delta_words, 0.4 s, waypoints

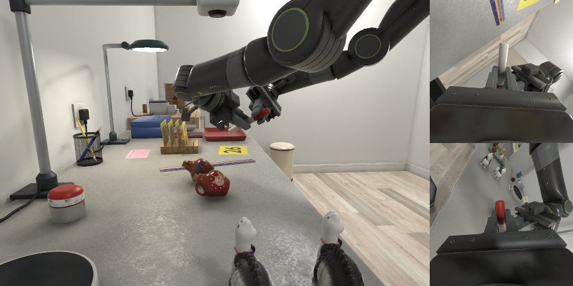R 116 90 726, -31 36 -88, -61 -78 -10, 16. L 82 108 746, 68 51 52, -2 -70 72, 16. Camera 259, 0 22 98, 100 1 0

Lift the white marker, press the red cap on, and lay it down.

R right 4 up 3 near 2 tipaway 1 cw 1 close 16 L right 5 up 3 near 1 cw 1 tipright 1 close 15
